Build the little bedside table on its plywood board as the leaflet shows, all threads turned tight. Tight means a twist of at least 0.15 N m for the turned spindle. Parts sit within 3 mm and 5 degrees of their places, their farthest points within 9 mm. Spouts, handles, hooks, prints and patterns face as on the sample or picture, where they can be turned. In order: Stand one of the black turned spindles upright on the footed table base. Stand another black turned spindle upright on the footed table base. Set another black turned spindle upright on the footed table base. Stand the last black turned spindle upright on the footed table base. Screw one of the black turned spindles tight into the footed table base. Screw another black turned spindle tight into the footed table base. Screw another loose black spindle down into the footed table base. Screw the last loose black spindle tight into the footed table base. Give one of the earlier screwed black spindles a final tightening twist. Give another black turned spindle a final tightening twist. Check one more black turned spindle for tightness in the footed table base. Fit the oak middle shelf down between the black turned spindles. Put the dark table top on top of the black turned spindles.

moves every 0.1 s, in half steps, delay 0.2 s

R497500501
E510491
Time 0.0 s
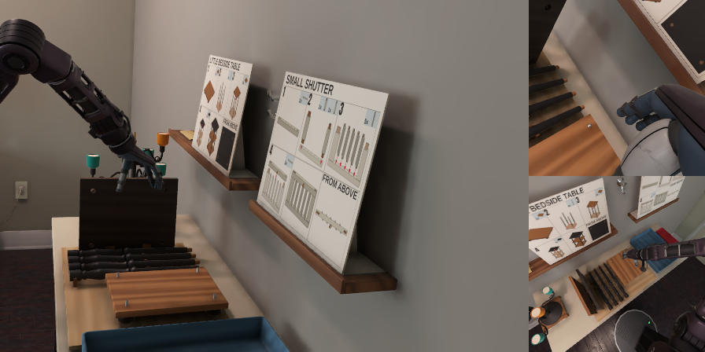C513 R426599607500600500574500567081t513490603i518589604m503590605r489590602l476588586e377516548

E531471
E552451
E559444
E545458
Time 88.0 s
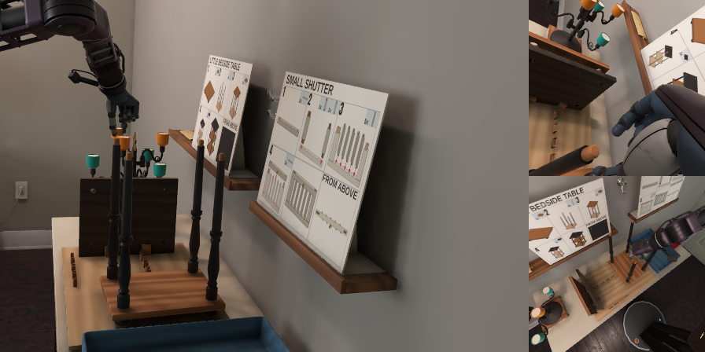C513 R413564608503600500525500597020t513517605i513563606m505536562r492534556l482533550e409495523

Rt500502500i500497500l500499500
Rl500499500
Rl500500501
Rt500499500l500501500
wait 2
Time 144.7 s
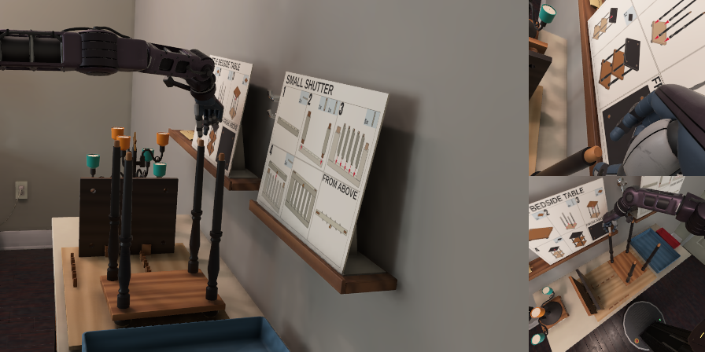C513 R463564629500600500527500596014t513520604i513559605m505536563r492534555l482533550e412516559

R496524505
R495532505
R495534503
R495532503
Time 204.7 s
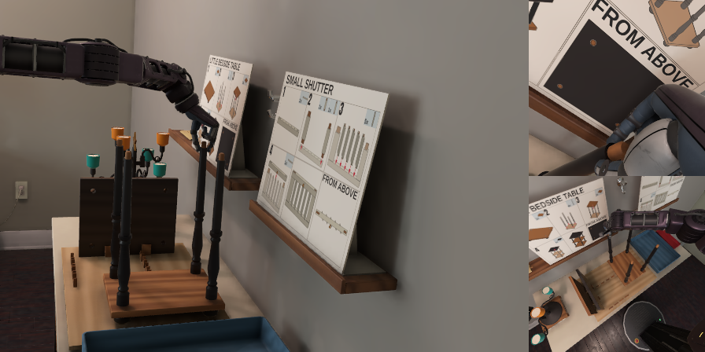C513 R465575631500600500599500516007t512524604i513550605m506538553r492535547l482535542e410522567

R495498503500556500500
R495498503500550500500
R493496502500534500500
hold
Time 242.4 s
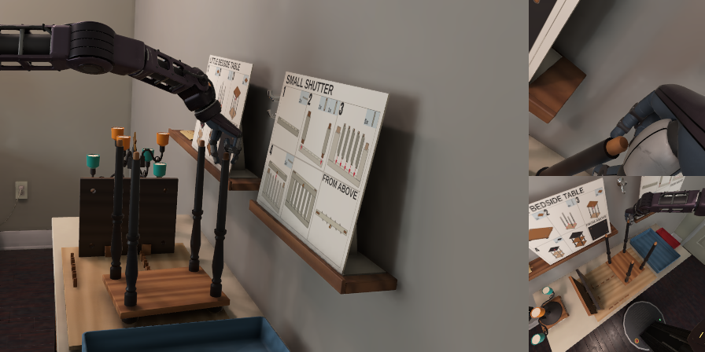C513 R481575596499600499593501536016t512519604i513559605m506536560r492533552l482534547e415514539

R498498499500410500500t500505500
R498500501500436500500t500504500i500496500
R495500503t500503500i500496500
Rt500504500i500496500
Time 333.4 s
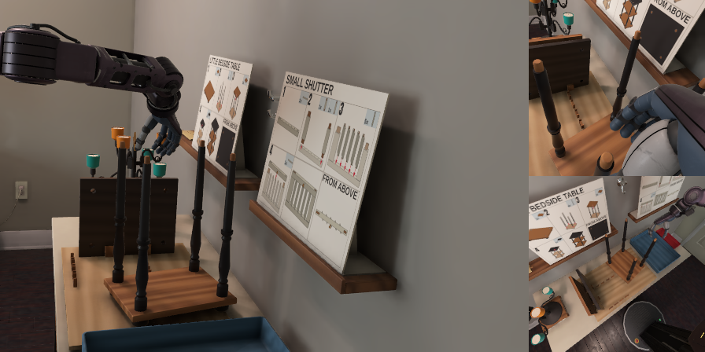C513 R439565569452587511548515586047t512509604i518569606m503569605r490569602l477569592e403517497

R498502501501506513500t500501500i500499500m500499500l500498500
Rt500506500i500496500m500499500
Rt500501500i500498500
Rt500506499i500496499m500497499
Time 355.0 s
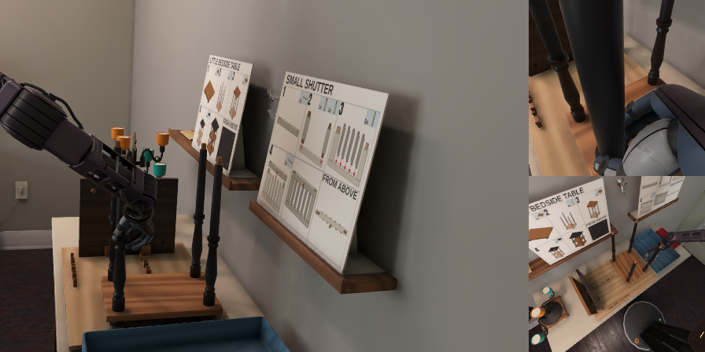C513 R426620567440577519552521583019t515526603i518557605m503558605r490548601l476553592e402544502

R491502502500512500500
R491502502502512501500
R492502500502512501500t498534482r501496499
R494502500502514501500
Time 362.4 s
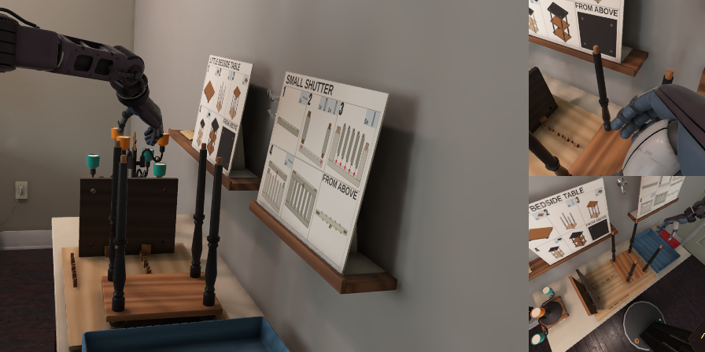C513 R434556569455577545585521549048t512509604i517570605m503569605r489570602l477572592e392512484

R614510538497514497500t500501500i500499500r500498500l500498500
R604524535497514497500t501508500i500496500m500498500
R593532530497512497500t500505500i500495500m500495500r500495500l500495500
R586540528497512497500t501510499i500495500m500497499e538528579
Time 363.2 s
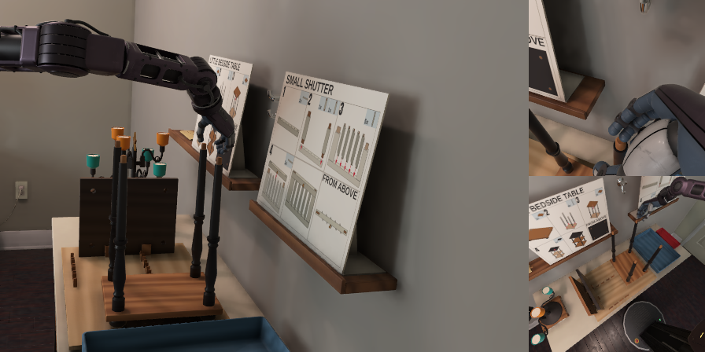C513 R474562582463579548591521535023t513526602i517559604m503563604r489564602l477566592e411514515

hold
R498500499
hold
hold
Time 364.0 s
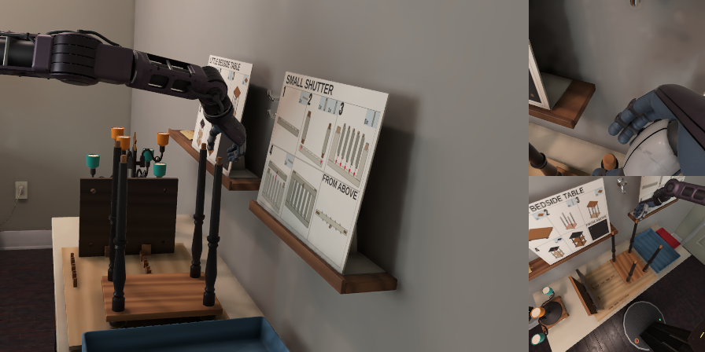C513 R479566583465580549592521532034t512516604i517562605m503563605r489563602l477565592e414518523

R496554501t501514497i500492499m500496499
R496534501t500498501i501500500m501500500r500499500
Rt501511498i500494499m500497499
Rt499493502i500503501m500501501
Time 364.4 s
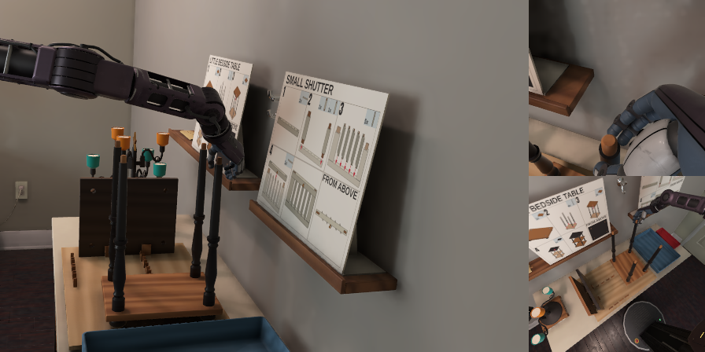C513 R479577583465580549592521532022t513524603i517558605m503560605r489561602l476563592e414524524

Rt500501501i500497501m500496501r500495500l500495500
R498498501t500496501i500497501m500496501
Ri500495500m500495500r500495500l500495500
Rt500498500i500493500m500494500r500495500l501495500
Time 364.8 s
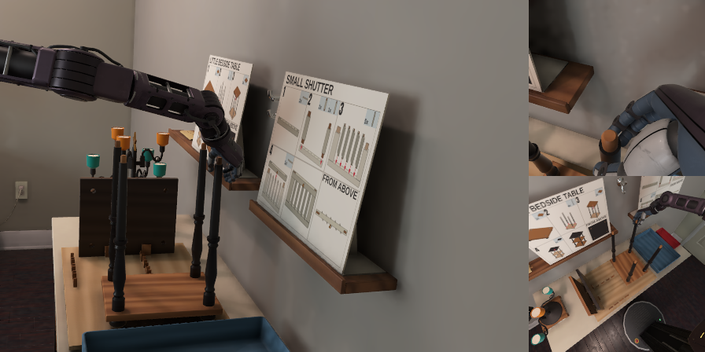C513 R478578583465580549592521532023t513522605i518557606m503558606r489558602l476560592e414525524

Ri500494500m500494500r500495500l501495500
Rm500499500r500495500l500495500
Rt501512497i500494497m500497498r500494500l500494500
Rt502527490i499487494m500493496
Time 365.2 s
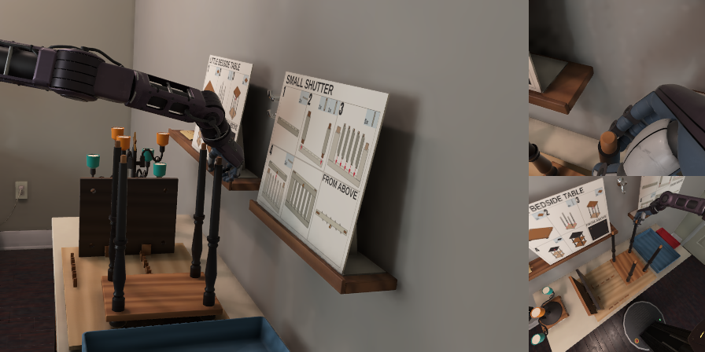C513 R479578583465580549592521532019t513521605i518551606m503553606r489552602l477554592e414525524

Rt505539480i499479489m500489494
Rt505537480i499478489m501488494
Rt504528487i499482492m501490496
Rt504530485i500481491m501488495
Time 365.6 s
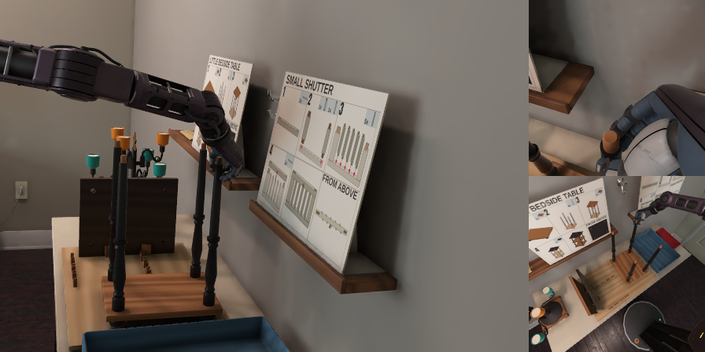C513 R478578584465580549592520532013t512526603i517550605m502553605r489547602l477549592e414525524

Rt506534481i501478489
Rt507537478i501476488m501486494
Ri497478489
hold
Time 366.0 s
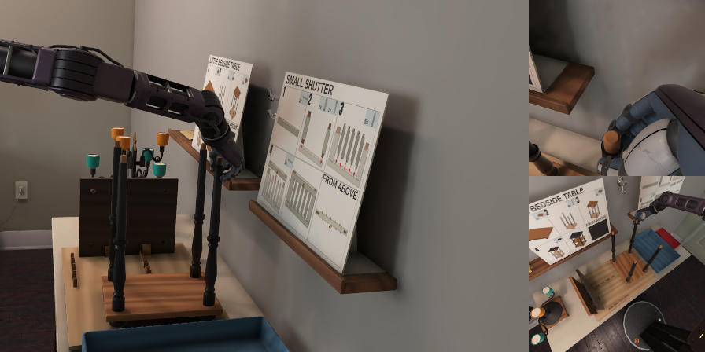C513 R478578584465580549592520533012t512527603i519549605m503554605r489547602l477549592e414525524

R498500499498506499500
R496498499498520501500
R496498499499530502500
R496500499500534500500
R497500497500536500500m501484493e495456488
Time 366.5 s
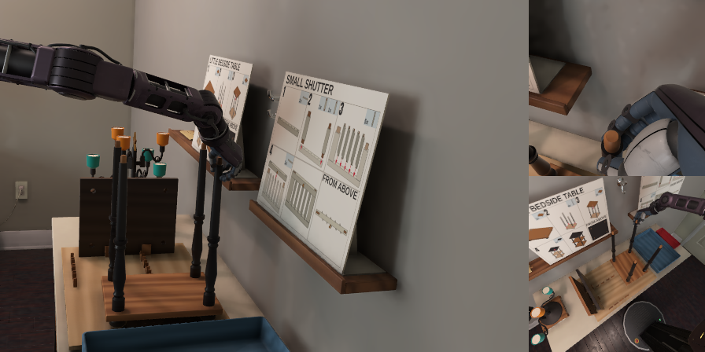C513 R478578584468581550594520528012t512527603i519549605m503554605r489547602l477549592e413524523

R495500496500536500500
R496500499499536502500
R496500499499534502500t510535479i497478488m500482491e498460508
R496500499499534502500e498462514
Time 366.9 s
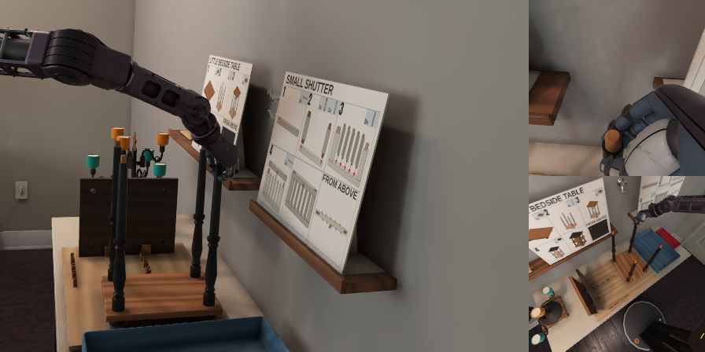C513 R478578583481581556598520505011t510528603i520549605m504555606r489547602l477549592e413516520

R494502498500536500500e498468514
R494502498499536502500
R494502498499536502500t513535479e500492506
R494502498499532502500
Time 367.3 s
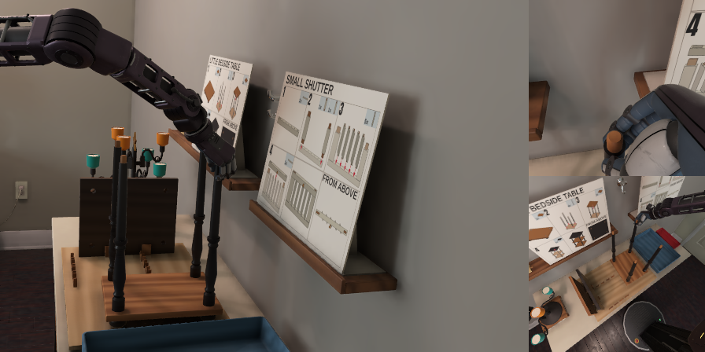C513 R478578584493580559597520483011t508528602i518549605m501555606r489547602l477549592e412508522

R494502498500524500500
R494502498500516500500e501508496
R498498501500498500500e500500500
hold
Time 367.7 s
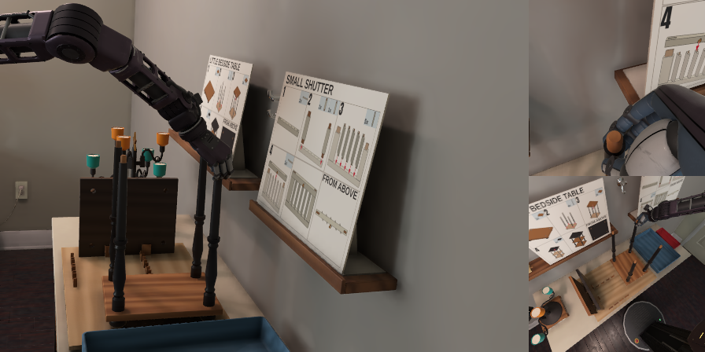C513 R478578584505580559591520464011t508528602i518549605m501555606r489547602l477549592e412507523

hold
Rt514535479
hold
hold
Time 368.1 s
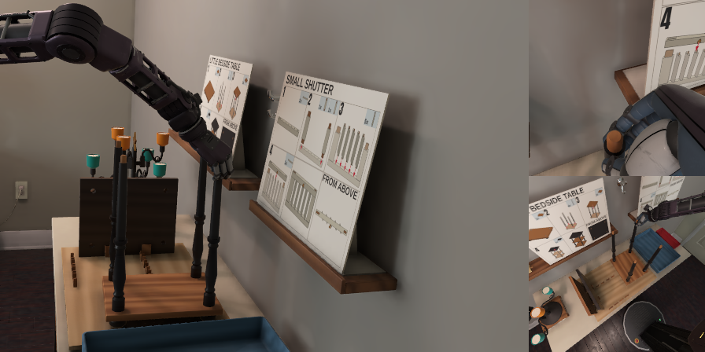C513 R478578584505580559592520466011t509528602i518549605m501555606r489547602l477549592e412507523

R496500501500508500500
R496498501500516500500t515535479m504481491
R494500500499522502500e501508498
R496498501501522502500
R496498501502516501500
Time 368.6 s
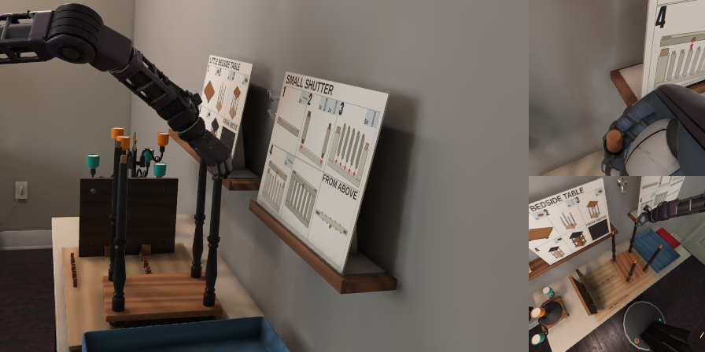C513 R478578583509581559590519460011t509529602i518549605m504556606r489547602l477549592e412507523

R496496501500512500500e501506498
R495496503500508500500
R495496503502508501500t505532480r501499500
R494496500502508499500
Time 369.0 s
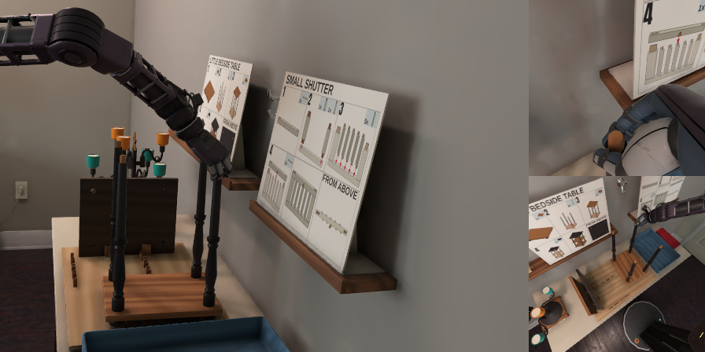C513 R479578583514581557585520451008t519530603i518547604m508554605r489547601l477549592e413508523

R494494500504508499500t504531481m496482491
Rt503533480i498478489m497479490r501496500l500497500
R494496500504502501500
R494496500
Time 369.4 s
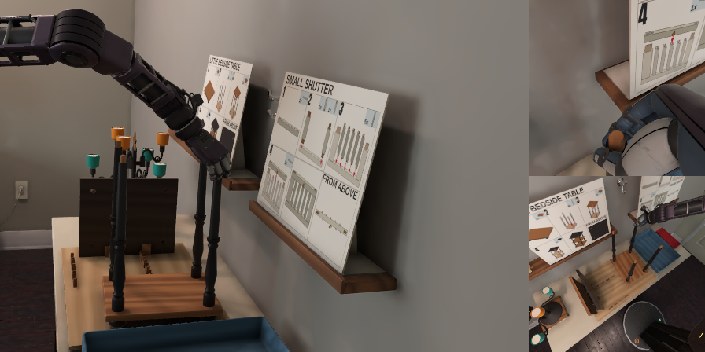C513 R479578583517581556583519447008t519531602i518546604m503555605r488547601l477549592e413509524

hold
Rt502534480r502496500
R496498501500500500500
hold
Rt501535480m506478489r501496499
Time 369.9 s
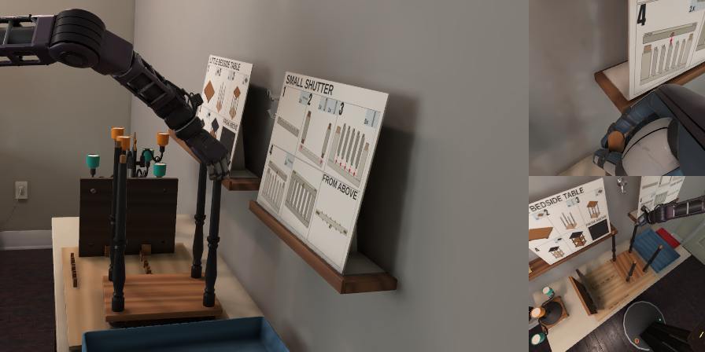C513 R479578583518581555583518447007t518530603i519545605m499554605r489546602l477546592e413509524

hold
R496498501500500500500t500534480
hold
Rt499534480
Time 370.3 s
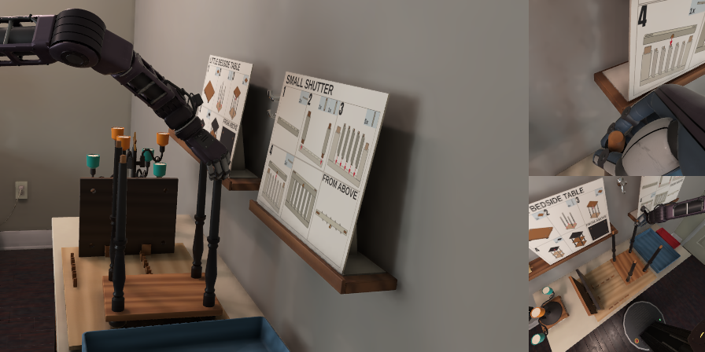C513 R479578583518582554583517447007t518530603i519545605m500554605r489545602l477546592e413509525

hold
Rt499527487i498485492m503484492r501497499
Rt499510497i499495498m502494498r500499500
Rt500499500i500501500m500501500r500501500l500501500
Rt500497500i501503500m499503500r500503500l500504500
Rt500496500i500504500m499505500r500505500l500506500
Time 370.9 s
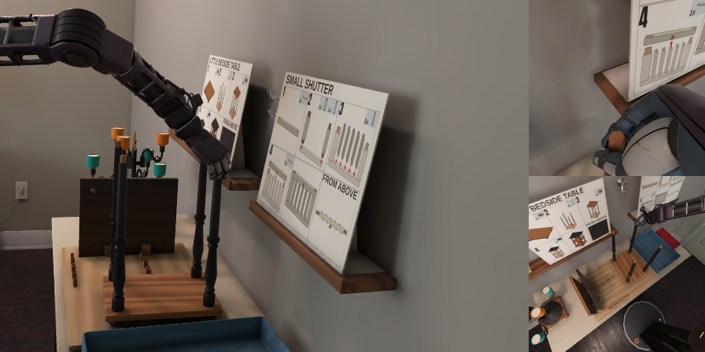C513 R479578583518583553583516447009t518529603i518546605m502554606r489545602l477546592e413509525

Rt497487500i500516499m500511499r499519500l500514500
Rt496489501i500517500m502510500r501515500
Rt496492501i499513500m502503500r501511500l500509500
Ri499503501l500507500
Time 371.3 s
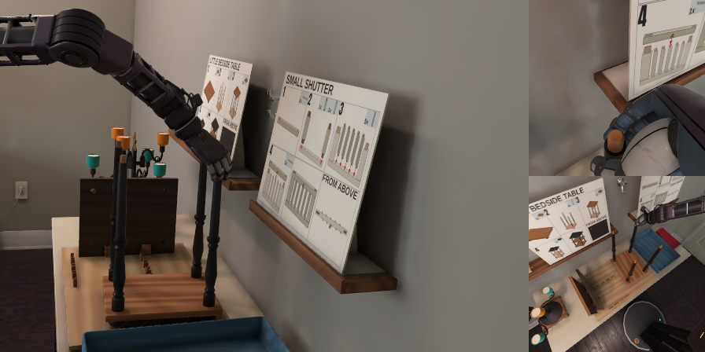C513 R479578583518582554583517447026t517521604i519556605m501562605r488557602l477556592e413509525

Rt498500500
Rt499500500m501499500
hold
Ri500499500
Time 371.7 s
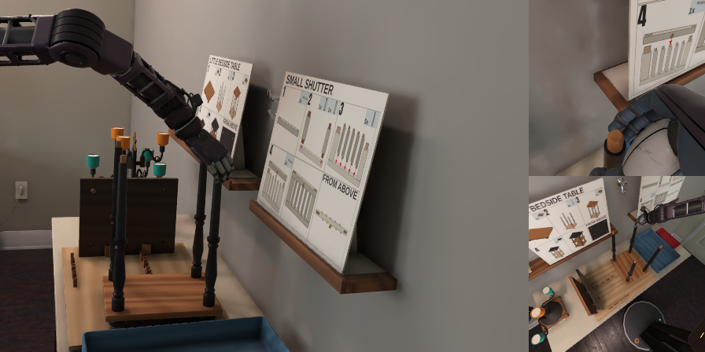C513 R479578583518582554583517447035t513516604i518563606m503563606r489563602l477565592e413509525

hold
R498498501
hold
R498498501504496501500m500499500
R496496501507488504500e498512479
R496496501507478504500t500501500l500499500e497524468
R498496499503468503500
R499498498501464502500i500499500r500499500e497524474
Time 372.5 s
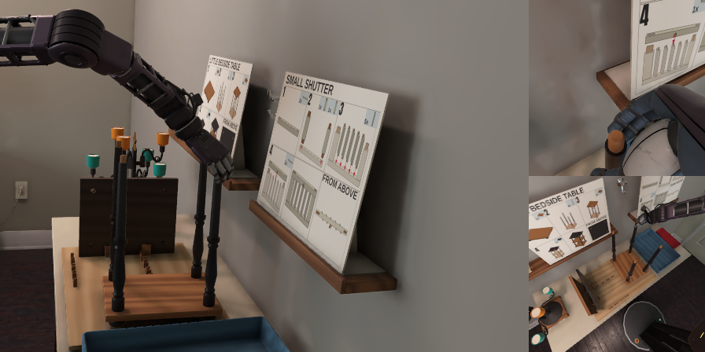C513 R478578583515581556584519450034t513516604i518563606m504562605r489563602l477565592e413510523

R500498500501462502500
R498500499501460502500t500501500m500499500
R500498500502460501500
R500496500502460501500i500499500r500499500l500499500
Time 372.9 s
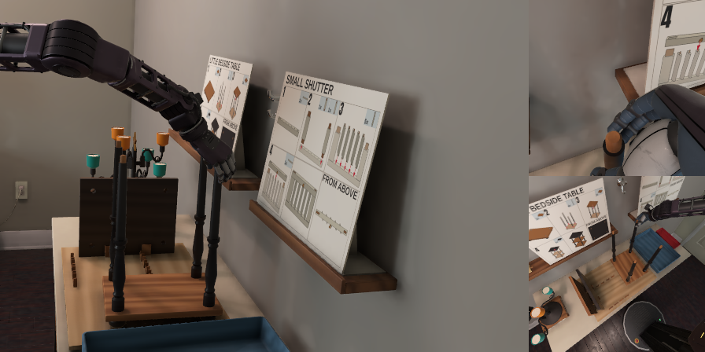C513 R478578583500580560593522470033t513516604i518562606m504562605r489562602l477564592e412514518

R500498500500460500500
R499498502500460500500t499501500m500499500
R499498502502460501500
R498498501502460501500i500499500l500499500
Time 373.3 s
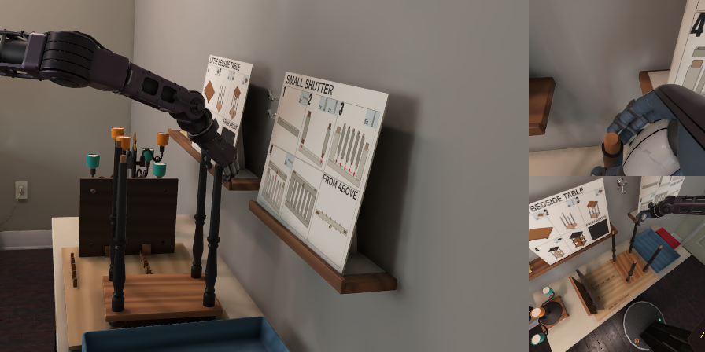C513 R478578583483579558597523496031t513517604i518561606m504561605r489562602l476563592e412519517

R498498501502462501500t500501500
R498498501500470500500
R497498503500478500500
R495500503500486500500
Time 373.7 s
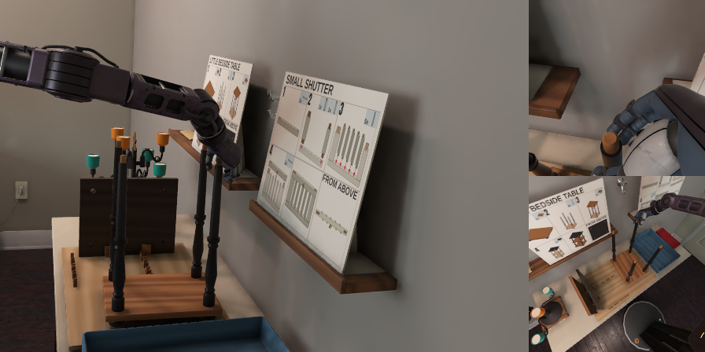C513 R478577582468578553595524522030t512518604i518560606m504560605r489561602l476563592e413526520

hold
R496498501
hold
Rt500505500i500494500m500495500r500495500l500495500
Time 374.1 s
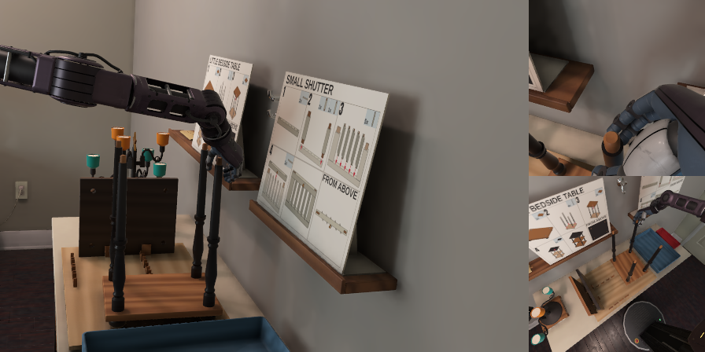C513 R478578583462578550592524532029t512518604i518560606m504560605r489561602l476562592e413528524

hold
Ri500493500m500495500r500495500l501495500
Rt500504500i500493500m500499500r500494500l501494500
Rt500504500i500494499r500495500l500494500
Rt500504500i500498499r500494500l500494500
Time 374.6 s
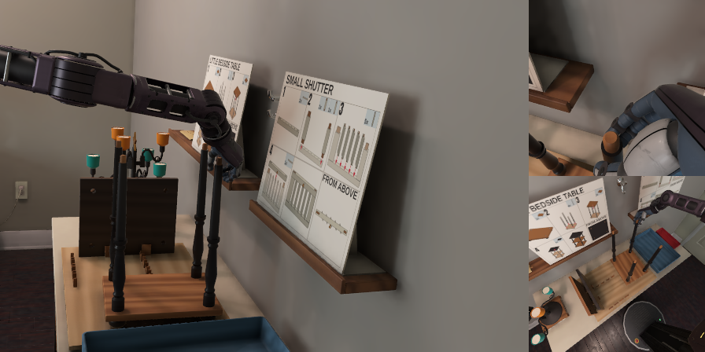C513 R478578583462578550592524532020t513523604i518554606m504557606r489557602l476558592e413528524

Rt500502500r500494500l500494500
Rt501515495i499488497m500494498l500496500
Rt504530485i499479492m500489496
Rt505535480i498476489m500487494
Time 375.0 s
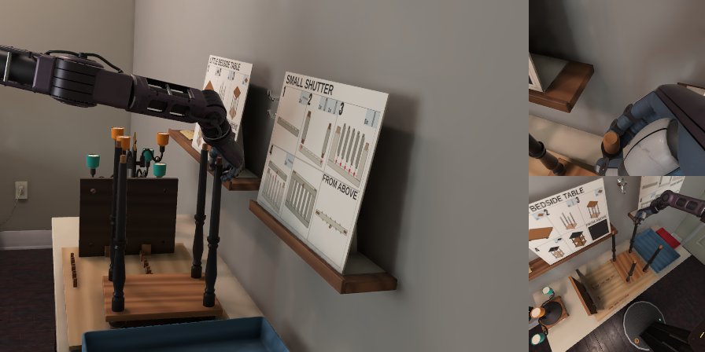C513 R478578583462578550592524532017t513526605i518552606m504557606r489550602l477550592e413528524

Rt504528486i496483492m500489495
Rt505530483m501486494r500498499
Rt506533481i496482491m501484494
Rt508536477i499477488m502483493
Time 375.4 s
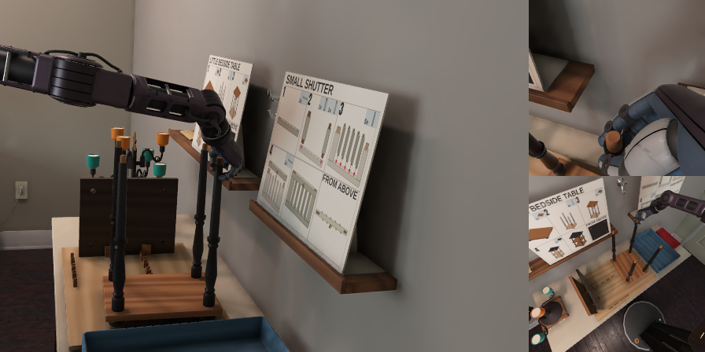C513 R478577583463579549592524532010t512530603i520547605m502557605r489548602l477548592e413528524

hold
hold
R499500498499512502500
R499500498499526502500
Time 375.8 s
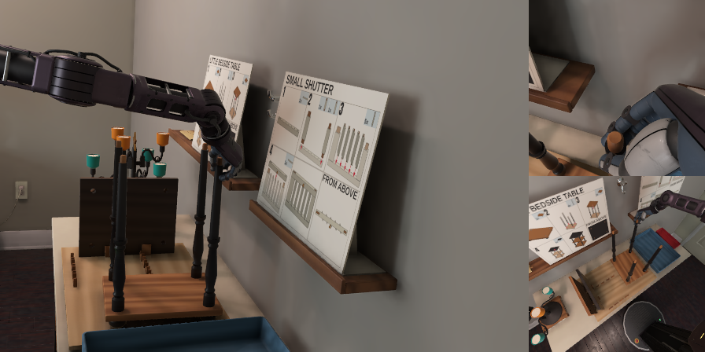C513 R478577583463579549592523532010t512530603i519547605m503557605r488548602l477548592e413528524

R497498495501534502500e495476465
R497500497502534501500
R497500497502534501500t510536477i497479489r502495499
R497500497501534502500
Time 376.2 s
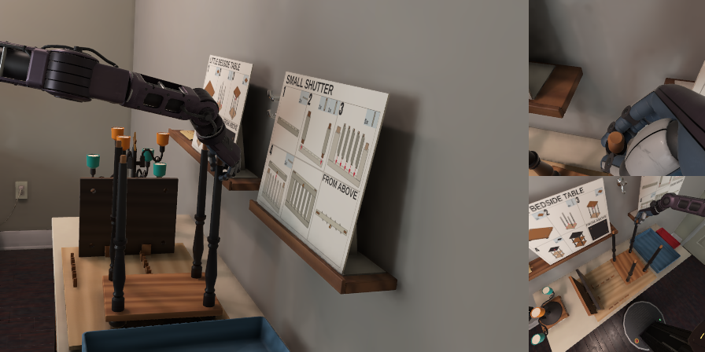C513 R478577583471579554596524517009t509530603i519547605m504557605r488550602l477548592e413526520

R496500499501528502500
R499500502500492500500i497480489r502492498
hold
hold
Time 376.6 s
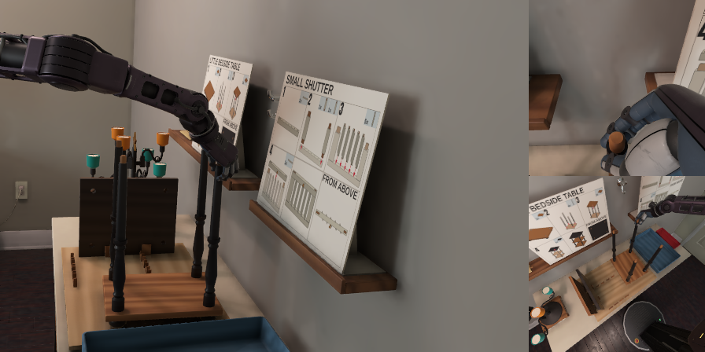C513 R478577583481579558597523500008t510530603i519546605m505557606r488551603l477548592e412520517

hold
R498498501
R498498501502502501500t510535477
R496498501502510501500
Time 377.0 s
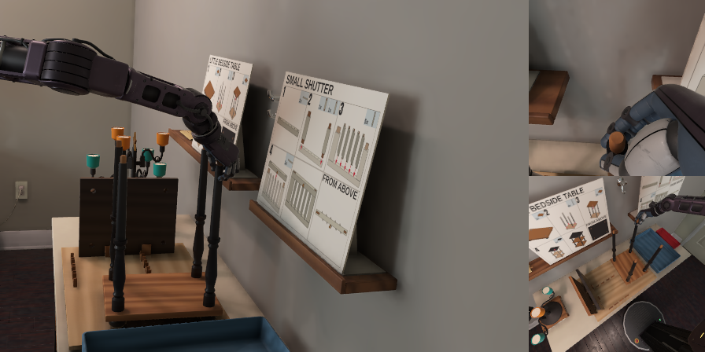C513 R478577583477580556597523507009t511530603i519546605m504557605r488550602l477548592e412522517

R496498499502518501500
R496498499503520503500
R494498498503522503500
R494498498503522503500r502491497
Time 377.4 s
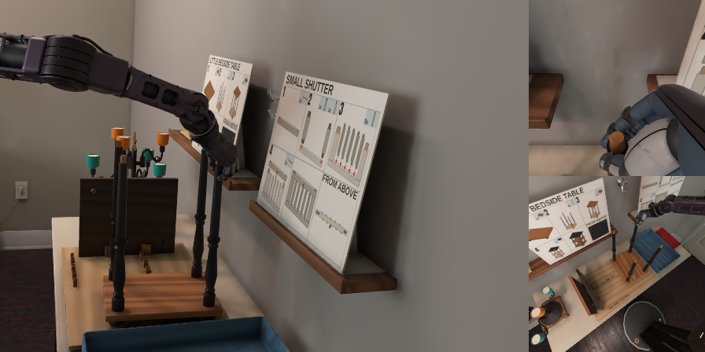C513 R478577583482580557598522500008t512530603i519546605m504557605r488551603l477548592e412520517

R494498500502520501500i498482490r503487495
hold
R493498502503506503500t511535478r503488495
R493498502
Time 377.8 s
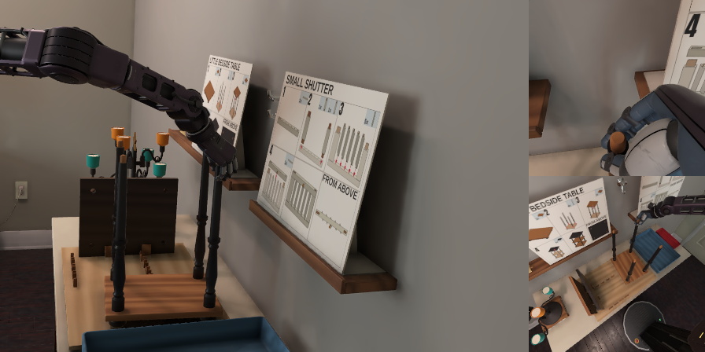C513 R478577583489580559597522488007t513531603i518545604m505557605r488551602l477548592e412516516

hold
Rt505533479m499483492r503489496
R492498500503506503500
R492498500503514503500
R489498501503520503500t504532480i499484491
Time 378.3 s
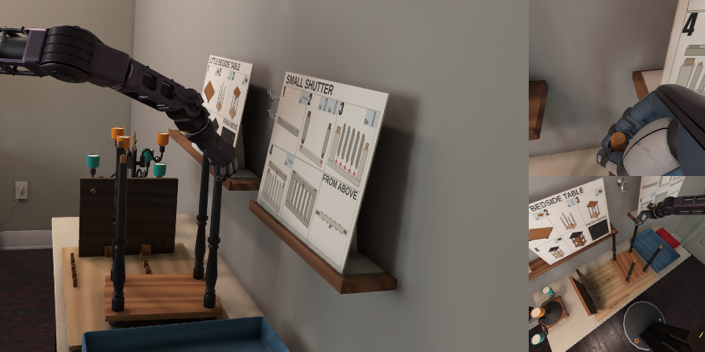C513 R478578583490580559597522487006t516532602i518545604m504556605r488552601l477548592e412516517

R489498503505522504500
R489498503505522504500
R489498503503520503500t505534479i499483492m501480491r504489496l500498500
R491498504503516503500
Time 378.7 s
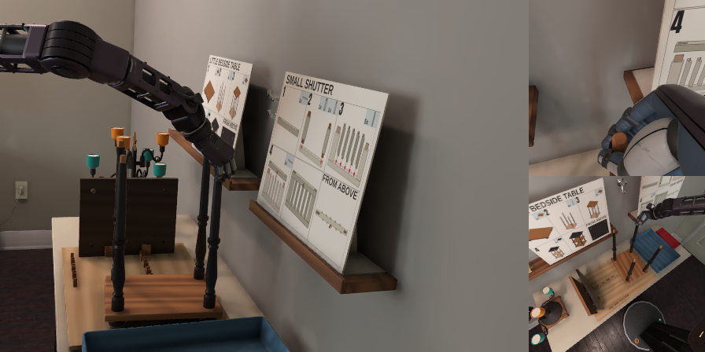C513 R479578582497580560595521477005t515532602i518544604m503557605r487552601l477548592e412514517

R491498504
hold
hold
R496498501500500500500
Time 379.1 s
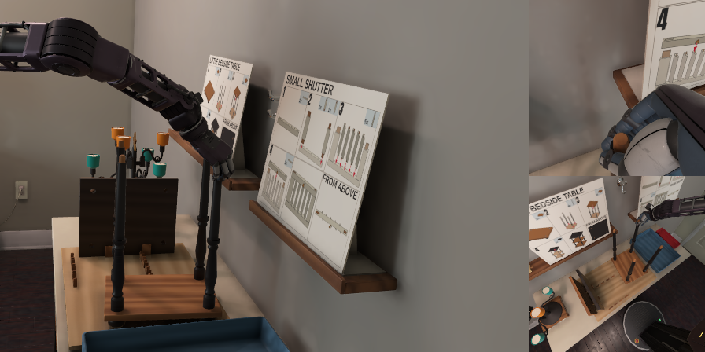C513 R478577582503580560592521467005t513532602i517543604m502557606r488554601l476546592e412513517

Rt506533480i499484492r503488495
hold
hold
Rt504533480i499488494m502480491l500499500
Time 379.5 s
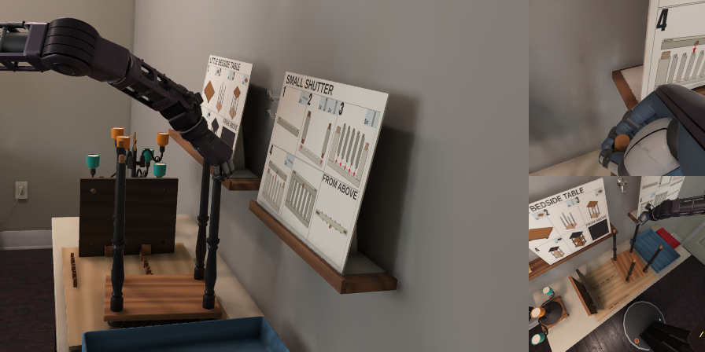C513 R479577582503581559592520467003t514533602i517541603m502556605r489554601l476546592e412513518

Rt502518492i499494497m501490496r501494498
Rt501500500i501500500m501500500r500500501l500501500
Rt501498500i501502500m501502500r500502500l500503500
Rt501496500i500504500m500504500r500504500l500505500
Rt500489501i501516501m500509500r500507500l500515500
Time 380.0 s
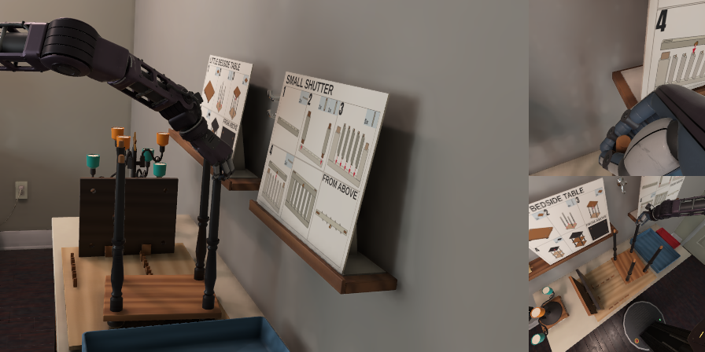C513 R479577582503580560592521467005t514531603i518541604m501557606r489555602l476546592e412513517

Rt499480502i500528501m501518499r500516501l500521500
Ri500525501m502515499r501518500
Ri499513500m502504499r500510500l501511499
Ri499503500m501496500r500499500
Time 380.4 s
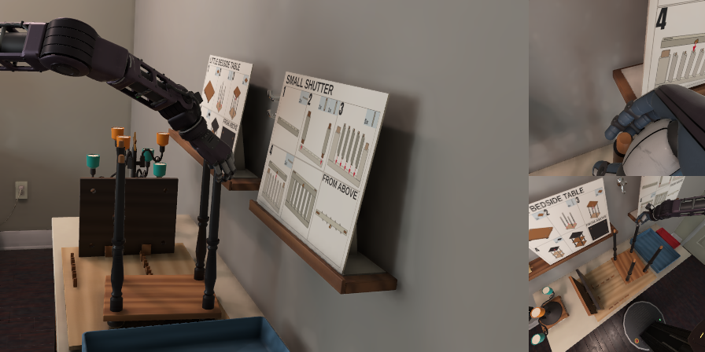C513 R478577582503580560592522467036t513518604i519561605m502571605r489567602l476564592e412513517

hold
Rt500499500m500497500
hold
hold
